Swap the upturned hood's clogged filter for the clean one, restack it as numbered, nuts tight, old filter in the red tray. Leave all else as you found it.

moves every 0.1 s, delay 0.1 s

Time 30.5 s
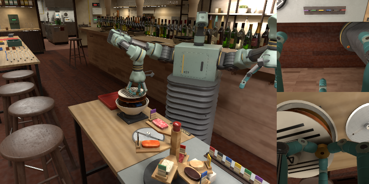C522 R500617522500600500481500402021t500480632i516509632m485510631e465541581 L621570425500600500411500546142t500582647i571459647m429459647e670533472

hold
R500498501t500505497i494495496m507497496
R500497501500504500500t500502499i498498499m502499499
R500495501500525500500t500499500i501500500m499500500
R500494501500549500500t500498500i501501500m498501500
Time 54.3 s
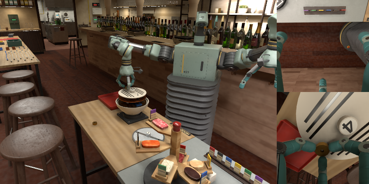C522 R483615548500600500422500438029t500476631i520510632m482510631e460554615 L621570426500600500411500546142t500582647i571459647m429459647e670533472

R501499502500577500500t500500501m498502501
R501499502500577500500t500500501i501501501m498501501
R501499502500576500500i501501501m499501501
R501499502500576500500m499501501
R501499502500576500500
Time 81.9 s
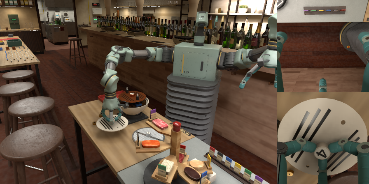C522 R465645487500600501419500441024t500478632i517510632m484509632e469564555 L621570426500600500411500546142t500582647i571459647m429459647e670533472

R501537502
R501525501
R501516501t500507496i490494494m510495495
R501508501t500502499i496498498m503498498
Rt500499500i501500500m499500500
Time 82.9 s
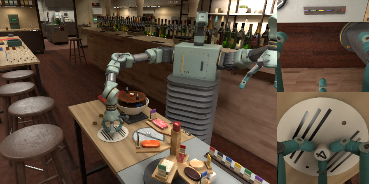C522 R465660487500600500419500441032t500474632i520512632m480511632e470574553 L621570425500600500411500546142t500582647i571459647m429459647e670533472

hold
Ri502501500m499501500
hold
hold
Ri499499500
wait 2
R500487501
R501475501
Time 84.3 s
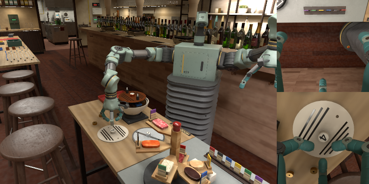C522 R466640488500600500419500442037t500474632i523513632m477513632e469564556 L621570425500600500411500546142t500582647i571459647m429459647e670533472

R512436521
R516440529
R519445535
R523452542
R526458547
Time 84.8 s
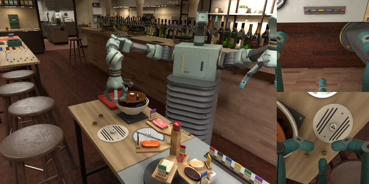C522 R472615499500600500419500441037t500474632i523513632m477513632e467548567 L621570425500600500411500546142t500582647i571459647m429459647e670533472

R529466552
R530474555
R531483557e495492543
R531492556
R528502550
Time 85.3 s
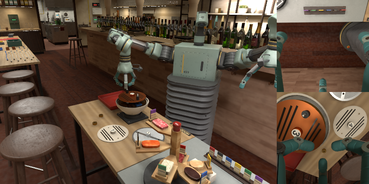C522 R484603521499600500419499442037t500474632i523513632m477513632e464541587 L621570426500600500411500546142t500582647i571459647m429459647e670533472

R523510541
R515521528
R509530516
R504538507
R502541503
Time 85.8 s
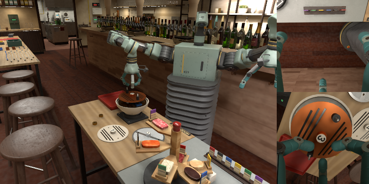C522 R491610535500600500419500442037t500474632i523513632m477513632e461545598 L621570426500600500411500546142t500582647i571459647m429459647e670533472

R500537502
R501529502
R500517501
R501507501
hold
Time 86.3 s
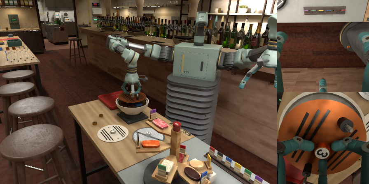C522 R491624535500600500419500442037t500474632i523513632m477513632e460552597 L621570426500600500411500546142t500582647i571459647m429459647e670533472

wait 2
Rt500504500i497498500m503498500
Ri496498500m504498500
Ri496498500m504498500
Rt500503500i496498500m504498500
Ri496498500m504498500
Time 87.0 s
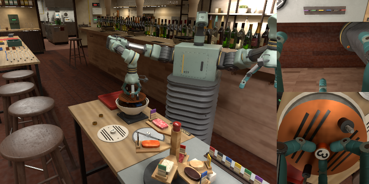C522 R491624535500600500419500442030t500477632i520511632m480512632e459552597 L621570426500600500411500546142t500582647i571459647m429459647e670533472

Rt500498500i496498500m500499500
Rt500500499i498499499m502498499
Rt500505497i493496495m507496495
Rt500507497i491495494m510494494
Rm510495494
R501497501t500506498i491495495
R501490501
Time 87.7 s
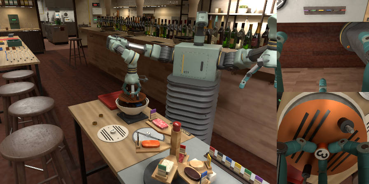C522 R491624535500600500419500442025t500478632i517509632m482510632e459552597 L621570426500600500411500546142t500582647i571459647m429459647e670533472

R500482501t500506497
R500473500
R500469500t500507496i490495494m510494494
R501466501t500508495i489494493m511493493
R499466501500501500500t500509495i488493492m513493492
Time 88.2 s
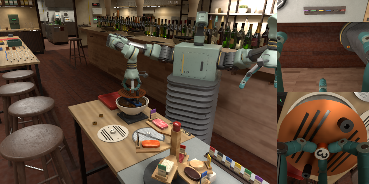C522 R491616535500600500419500441024t500479632i516509632m482510632e460549598 L621570426500600500411500546142t500582647i571459647m429459647e670533472

R491469504500504500500i487493492
R479474508500507500500e503491516
R464480514500509500500
R452485519500510500500
R443491522500511500500
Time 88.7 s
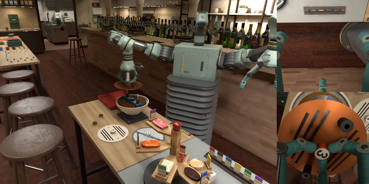C522 R483605538500600500415500448024t500479632i516509632m482510632e461545604 L621570425500600500411500546142t500582647i571459647m429459647e670533472

R438496523500512501500
R437501524500513501500
R437505524500513501500
R437510524500514501500
R438514523501514501500
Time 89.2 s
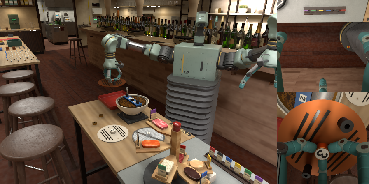C522 R457605547501600499407500464024t500479632i516509632m482510632e461552617 L621570426500600500411500546142t500582647i571459647m429459647e670533472

R439520522501515501500e497518504
R441524522501515501500e497519502
R444531521500514501500
R448536520500513501500
R454543518500513501500
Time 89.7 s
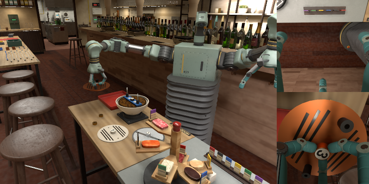C522 R431615556501600500401501485024t500479632i516509632m482510632e460559620 L621570426500600500411500546142t500582647i571459647m429459647e670533472

R461549515500512501500
R469555512500511501500
R477558509500510501500
R486559506500508501500
R493557503500507501500
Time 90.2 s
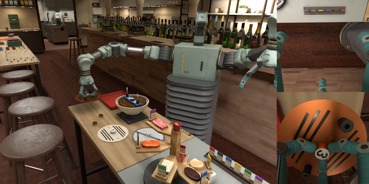C522 R416639562501600500400501502024t500479632i516509632m482510632e459566617 L621570426500600500411500546142t500582647i571459647m429459647e670533472

R498549501
R501539500
R502526500
R502517500t500507496i490495494m510494494
R501508500t500502498i496498498m504498498
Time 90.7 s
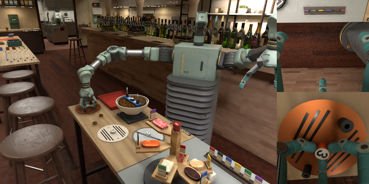C522 R414658562500600501400500507024t500479632i516509632m482510632e458573612 L621570426500600500411500546142t500582647i571459647m429459647e670533472

Rt500499500i501500500m499500500
Rt500498500i502501500m498501500
Rt500497500i503502500m497502500
Rt500496500i504502500m497502500
Rt500496500m497502500
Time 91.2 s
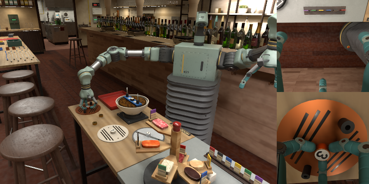C522 R414659562500600500400500507030t500476632i519511632m480511632e458574611 L621570426500600500411500546142t500582647i571459647m429459647e670533472

R502498501t500498500i504502500
Rt500500501
hold
hold
hold
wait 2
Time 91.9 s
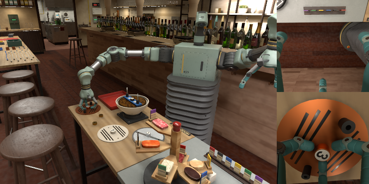C522 R414660562500600500400500507037t500474633i523513632m477513632e458574611 L621570426500600500411500546142t500582647i571459647m429459647e670533472

R502497500
hold
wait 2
R502487501
R502474500t500504500i496498500m503498500
R503458500500501501500t500503499i497499499m503499499
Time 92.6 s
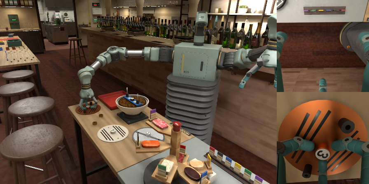C522 R414658562500600500400500507037t500474633i523513632m477513632e458573611 L621570426500600500411500546142t500582647i571459647m429459647e670533472

R506447498500502500500t500503500i498499500m503499500
R514441495500503500500t500501499i498499499m502499499e503479510
R523439490500504500500t500503499i496497498m504497498
R533443485500505500500t500499500i499499500m501499500
R541448482500506500500t500502500i497498499m504498499
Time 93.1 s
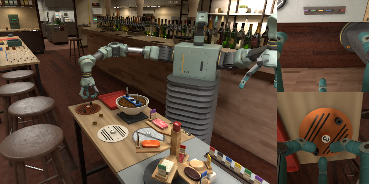C522 R419635560500600500401500510027t500478631i518511631m482510631e459566617 L621570426500600500411500546142t500582647i571459647m429459647e670533472

R548454479500506500500t500499501i501501502m499501502
R552458477500507500500
R555463476500507499500
R556467475500507499500
R558471474501507499500
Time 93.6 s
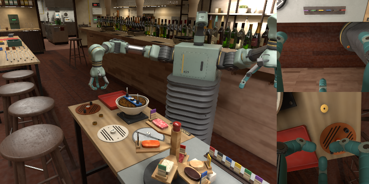C522 R440617550499600500402499520028t500478632i519511633m481511633e460561619 L621570426500600500411500546142t500582647i571459647m429459647e670533472

R559474473500508500500
R560476473500508500500
R561479473500508499500e500481471
R561482473500507499500e501480465
R562485473500507499500e502481462
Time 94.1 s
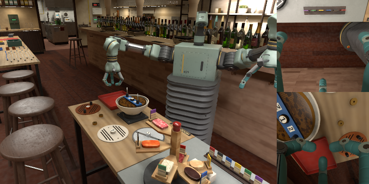C522 R465607539499600500405499531028t500477632i519511633m481511633e459555610 L621570426500600500411500546142t500582647i571459647m429459647e670533472

R562489472500507500500
R562492472500507499500
R558497474500506499500
R552503477499506499500
R541511483499506499500
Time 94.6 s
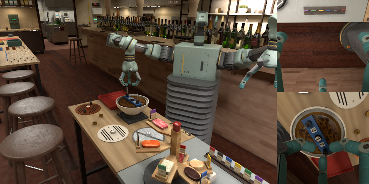C522 R491604527499600501408499540028t500477632i519511633m481511633e461548592 L621570425500600500411500546142t500582647i571459647m429459647e670533472

R529519488499505499500
R515530495
R506539499500501500500
R501545501
R500545501
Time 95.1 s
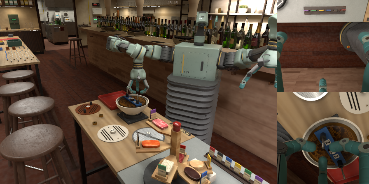C522 R500615522500600500411499545028t500477632i519511633m481511633e462551581 L621570426500600500411500546142t500582647i571459647m429459647e670533472

R500539501
R500530501
R500517501
R500507501
hold
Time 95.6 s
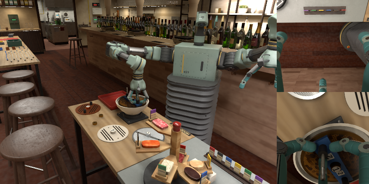C522 R500629522500600501411499545028t500477632i519511633m481511633e460560579 L621570425500600500411500546142t500582647i571459647m429459647e670533472

Rt500505500i496498500m504498500
Ri495497500m505497500
Rt500505500
Rt500504500i495497500m505497500
Rt500504500
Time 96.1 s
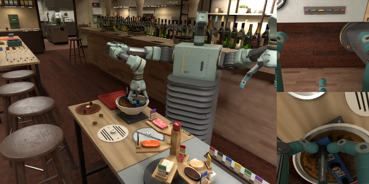C522 R500630522500600500411500545018t500483632i515509633m485509633e460560579 L621570426500600500411500546142t500582647i571459647m429459647e670533472

hold
Rt500500499i498499498m502499498
Rt500502498i495497496m506497496
Rt500504496i492495493m508495493
Rm508495494
Ri493496495
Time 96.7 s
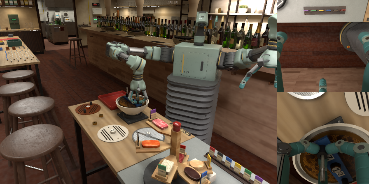C522 R500630522500600500411500545013t500485632i512507632m488507632e460560579 L621570426500600500411500546142t500582647i571459647m429459647e670533472

hold
hold
R501490501
R501481501
R501471501
R501467501
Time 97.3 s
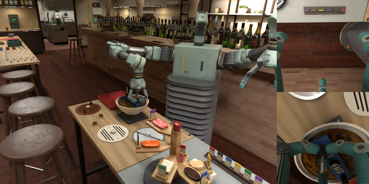C522 R500626522500600500411500545012t500485631i512507631m488507632e460559580 L621570426500600500411500546142t500582647i571459647m429459647e670533472

R501465501
R501464500
R500465499
R499468496e506480497
R494475487
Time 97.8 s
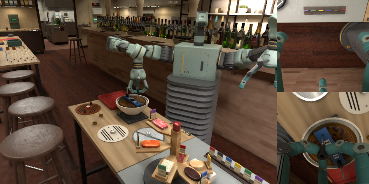C522 R500612522500600500411500545012t500485631i512507631m488507632e462552581 L621570426500600500411500546142t500582647i571459647m429459647e670533472

R489484476500499500500
R482494463500498500500
R477503454
R474512448500498500500
R474520447500498500500
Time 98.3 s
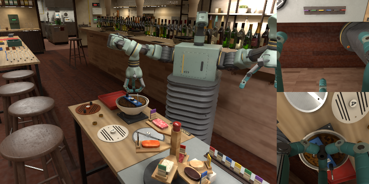C522 R494608509500600501410500543012t500485631i512507631m488507632e465547574 L621570425500600500411500546142t500582647i571459647m429459647e670533472

R475528449499497501500
R476534452499497501500
R479542458
R482548464499498500500
R487556474
